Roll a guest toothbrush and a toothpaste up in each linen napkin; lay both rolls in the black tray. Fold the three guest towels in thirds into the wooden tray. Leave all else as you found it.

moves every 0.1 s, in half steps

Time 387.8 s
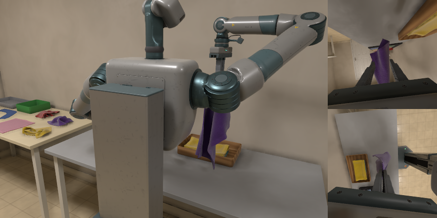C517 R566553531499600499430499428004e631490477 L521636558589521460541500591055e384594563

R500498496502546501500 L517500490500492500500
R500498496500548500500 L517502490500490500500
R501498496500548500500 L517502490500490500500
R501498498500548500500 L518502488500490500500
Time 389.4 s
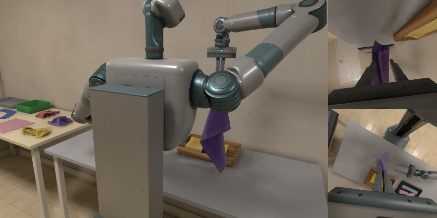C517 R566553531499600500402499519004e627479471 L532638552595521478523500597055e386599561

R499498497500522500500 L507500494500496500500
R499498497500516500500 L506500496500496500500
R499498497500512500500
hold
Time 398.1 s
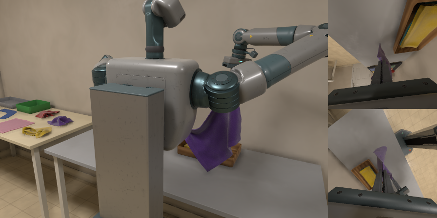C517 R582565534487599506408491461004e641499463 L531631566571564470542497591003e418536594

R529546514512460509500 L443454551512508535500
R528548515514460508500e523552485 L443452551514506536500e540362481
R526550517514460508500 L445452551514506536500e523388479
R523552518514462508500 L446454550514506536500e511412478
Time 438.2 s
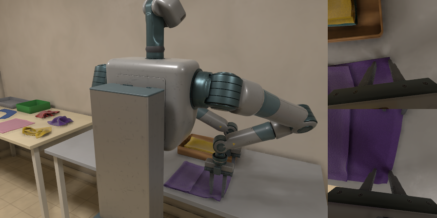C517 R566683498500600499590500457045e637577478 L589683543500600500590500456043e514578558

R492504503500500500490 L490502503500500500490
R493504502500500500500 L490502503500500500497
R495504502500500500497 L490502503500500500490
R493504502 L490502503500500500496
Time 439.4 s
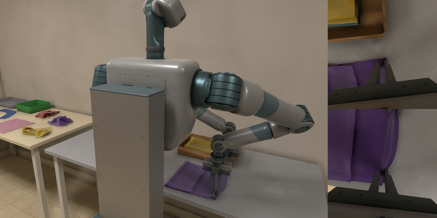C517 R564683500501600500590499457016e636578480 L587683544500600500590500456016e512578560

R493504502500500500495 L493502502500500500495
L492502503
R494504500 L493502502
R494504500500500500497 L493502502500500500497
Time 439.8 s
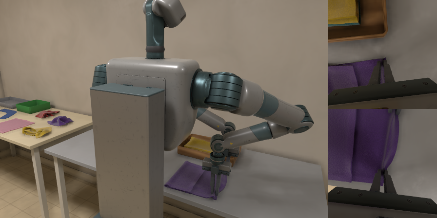C517 R563683500501600500590499457011e636578480 L586683545500600500590500456011e512578561

L493502502
hold
hold
R496504499500500500497 L496502500502500501497
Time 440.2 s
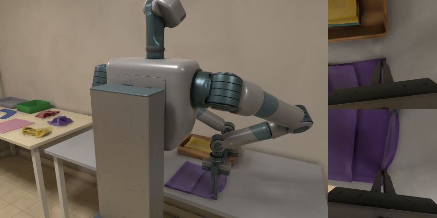C517 R563683500501600500590499457008e635578480 L586683545500600500590500456007e511577561

hold
L496502500
hold
hold
R498504499500500500490
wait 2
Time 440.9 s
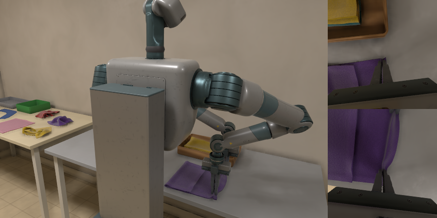C517 R563683500500600499590499457005e635578481 L586683545500600500590500456005e511577561

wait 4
R493494502501500503500 L490492503501500503500
R488482504502500505500 L485480505502500505500
R480468507503500508500e506482500 L477464508503500508500
R475456509505500509500e507474505 L474452511503500508500
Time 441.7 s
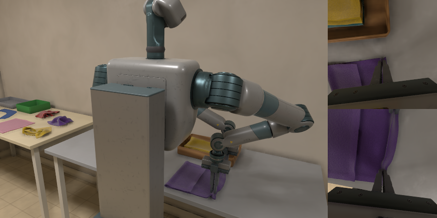C517 R561680501498600501590502457005e636577480 L584680546497600502590503456005e511576562

R470452512503500503500e499478519 L470448512
R470452512e490480530 L467452513499500502500
R467456513498500495500 L467454513497500497500
R466458515497500492500 L466456516496500494500
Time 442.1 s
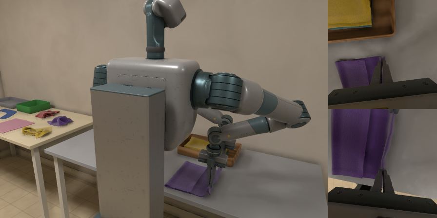C517 R557673503498600501590502457005e635574485 L579672548497600502590503456005e508570568

R466458516496500490500 L464456516496500490500
R462460519494500489500 L459458516494500489500
R455458521493500486500 L453458520493500486500
R448458522491500486500 L447458524491500486500e419472558
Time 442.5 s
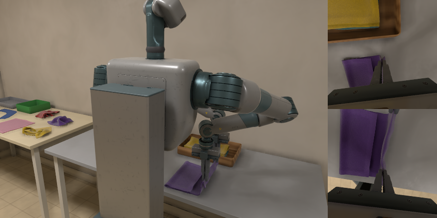C517 R551667506504600498590495457005e628573496 L573666551504600498590496456005e498565577

R443462525491500484500 L442462527491500484500e413472558
R442470527491500484500 L440466528491500484500e408478554
R442484527491500484500 L441482524491500486500
R445496525493500484500 L446494524491500486500
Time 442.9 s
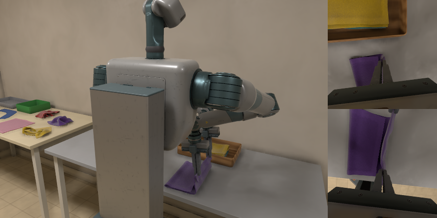C517 R542662511513599493589485457005e616572510 L564661556512599494589486457005e484561586

R450508523493500486500 L448510522492500488500
R453518522494500487500 L451518521494500489500
R455524521496500490500 L451526521494500489500
R454526518496500490500 L453528520494500489500
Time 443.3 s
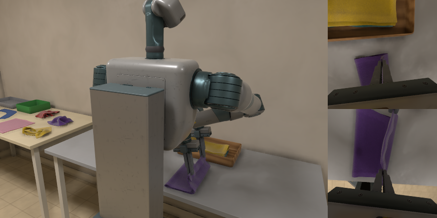C517 R534665515520598489588478458005e603574519 L556664559519598490588479457005e471563590

R453526520496500490500 L451528521494500489500
R453526522496500490500 L451528521494500489500
R455528521494500489500 L451530521496500490500
R458532520494500489500 L456534519494500489500
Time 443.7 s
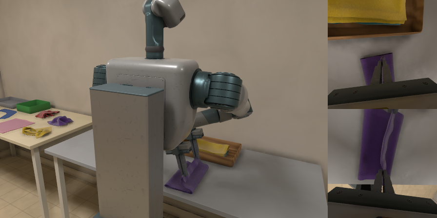C517 R527670518525596486587471459005e591578524 L549669563524596487587472458005e459567592

R461542517494500487500 L461544517494500487500
R469550513496500490500 L467552513494500489500
R479540509 L477542510
R490522504500500496500 L488524504500500496500
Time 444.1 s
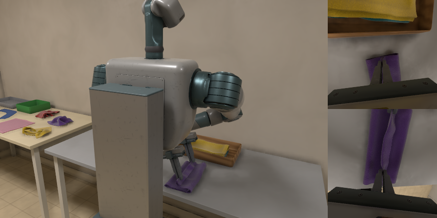C517 R522677521530594484585466460005e581583526 L543677566530594484585466459005e450573591

hold
hold
hold
hold
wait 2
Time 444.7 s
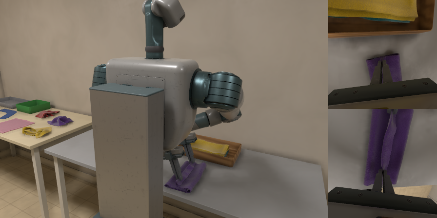C517 R522677521531594484585465460005e580584526 L543677566530594484585466459005e449574591

R503500497 L503498497
hold
hold
hold
hold
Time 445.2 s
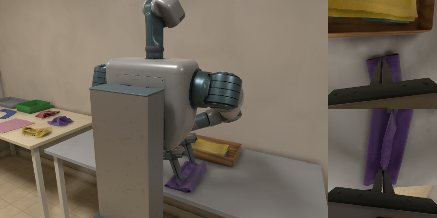C517 R522678521531594484585465460005e580584526 L544677566530594484585466459005e450574591

R504496495501500503513 L504498495501500503513
R507496494502500505530 L507496492502500505530
R514494491505500509500 L513494490504500510500
R520494488507500514517 L518492488507500514517
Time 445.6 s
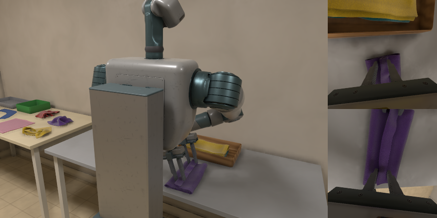C517 R523677520529595485585468459035e582584525 L544677565528595485585468459035e452573591

R522494487509500516500 L520494488509500516500
R520496487510500519500 L520494488510500519500
R513498488511500521500 L514496491513500522500
R509500488513500527500 L508498490516500526500
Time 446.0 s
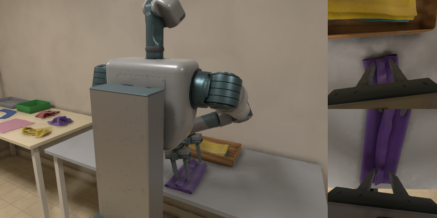C517 R526677519519598490588478458052e592583521 L547676564518598490588479457052e462571590

R504502489515500532500 L504502489518500531500e594480479
R501504487519500533500 L502504490519500533500
R498504488518500531500 L500504489517500533500
R496504490515500527500 L495504491515500527500
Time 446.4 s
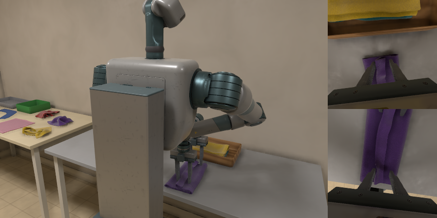C517 R527678517502600499590498457052e605584512 L548677562501600499590499456052e477568587

R489502496510500519500 L487502495510500519500
R478502500506500513500 L478500500506500511500
R465502506503500508500 L467500506503500508500
R457502511502500505500 L460500510502500505500
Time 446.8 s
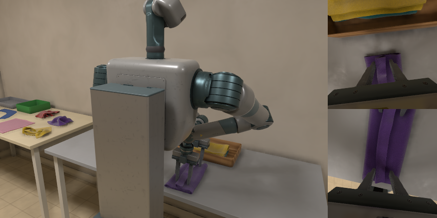C517 R524678517493600504590508457052e609586508 L546678562492600504590509456052e482568585

R451500515 L453500516503500503500
R450500519 L450500517
R449498521502500501500 L449498521
R448498522 L446498522
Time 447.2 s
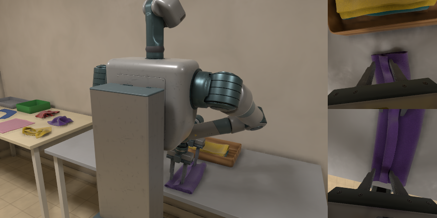C517 R516678520491600504590509457052e603588512 L538678565491599505589510456052e476566587

R447496524 L445496525
R447496526 L447496526
R453494522 L454494523
R464492516 L466492516500498500500
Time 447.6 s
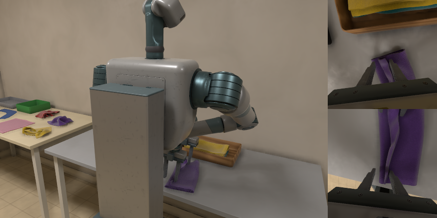C517 R508678524491600504590510457052e595589516 L530678569491599505589510456052e468565590

R477488508500504500500 L479488509500494500500
R491482501500510500503 L493482502500488500503
R498474493499520497500 L503474499498480499500
R503468488499528497500 L510468497499472497500
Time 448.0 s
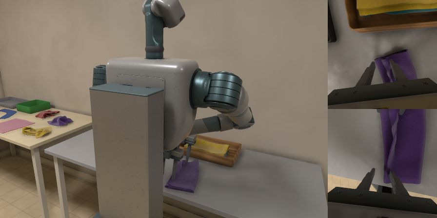C517 R505676525492600505588509453055e593589517 L527675570491600504592510461055e465563591

R504466484498536495500 L514464497498464495500
R507466483498540495500 L515466495498458495500
R507470483498542495500 L516470493497456497500
R508476484500542496500 L516476493497456497500
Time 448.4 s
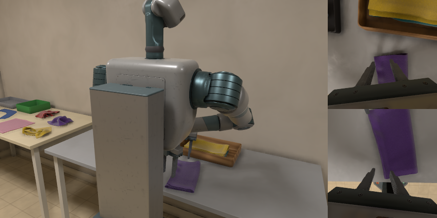C517 R506670523495600505576506436055e593590517 L530670570493600501598507482055e464562592

R508486486501542496500 L516484493496456499500
R510494487501542498503 L516492491498458499503e505504498
R511498487501542498500 L517498490498458499500e512504496
R516498487503544499500 L519498490498458499500e515506495
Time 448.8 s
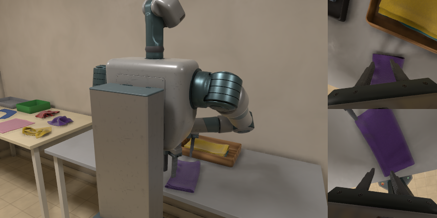C517 R508669521498600505559506419058e593594514 L532669569494600498600507505058e464562592

R517500485503546499500 L520498488497456501500e511516494
R519500484503548499500 L520500487497454501500e514518493
R519500484503550499500 L520500487497452503500
R519500484504550500500 L522500487499450504500
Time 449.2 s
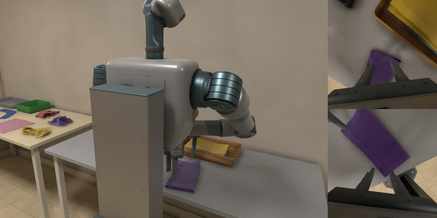C517 R511669519500600507536506407058e594599510 L536669568494600495595508530058e466564591

R521502485504552500500 L522500487499450504500
R521502485506552500500 L523500485499452504500
R521500485506552500500 L523500485499452504500
R522500483506550500500 L523500485499454504500
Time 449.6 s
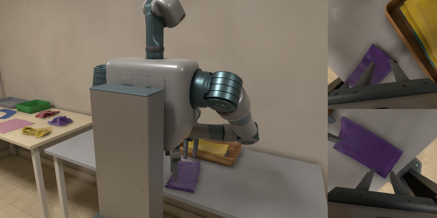C517 R514669517502600509508509401058e596604504 L539669566493599492583510555058e469567590

R522500483504548500500e512524468 L522500487499454504500
R521500485506546500503e514508482 L520500487499456504503
R520502487506544500500e515492495 L520500488499460504500
R518502488506540502500e516484502 L520500488499462504500
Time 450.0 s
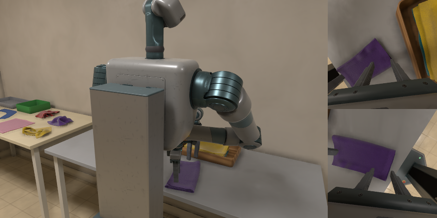C517 R518670515505599511481512402061e598607500 L543669564493599489567513574061e471569588

R515500489504536501500e516490498 L517500490499466504500
R515500489504532501500e513500490 L515500489499470504500
R513500490504528501500e511502489 L512500492499474504500
R510500491504524501500e510496496 L510500491499478504500
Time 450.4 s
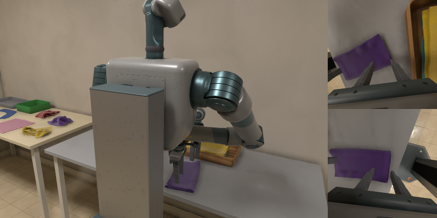C517 R520670513506599513463514408061e600606500 L546670562493599487552515584061e473570587

R507500492502518501500e509488506 L507498494499484502500
R506498496502512501500e507484509 L506498496499490502500
hold
L501498498500498500500
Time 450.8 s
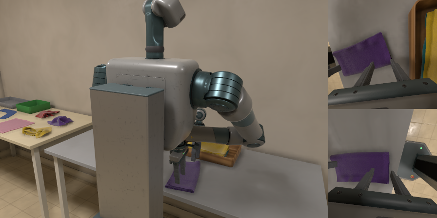C517 R521670513507599513455515412061e601604500 L547670562493599486546516588061e474571587

L499498497
hold
R499500497
hold
hold
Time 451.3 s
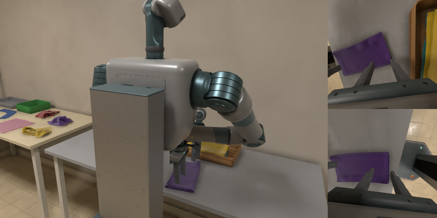C517 R521670512507599513455515412061e601604501 L547670562493599486545516588061e474571587

hold
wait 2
R498502499500494500500 L488502502500494500500
R498506499500488500500 L477506508500488500500
R499512502500480500500 L460512514500478500500
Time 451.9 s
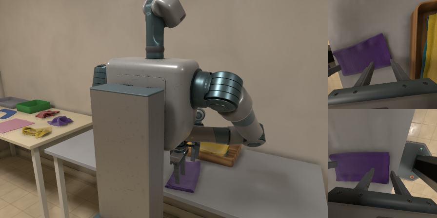C517 R521671512506599514459515410061e601604501 L545670563493599485542516589061e473571587

R499518504500474500503 L451518521500474500503
R499522504500474500500 L449522521500474500500
R500524504500478500500 L457524517500478500500
R501528503500486500500 L472528511
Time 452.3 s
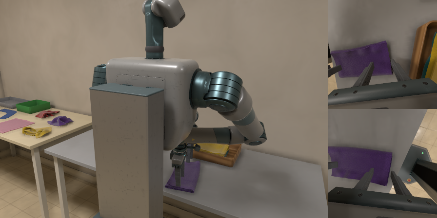C517 R521674513504599514471515405064e602603501 L537674566495599484529516594064e465573589

R500532500500492500500 L485530505500492500500
R499534497 L494534500
R499536497 L499536497
R499532497 L499532497
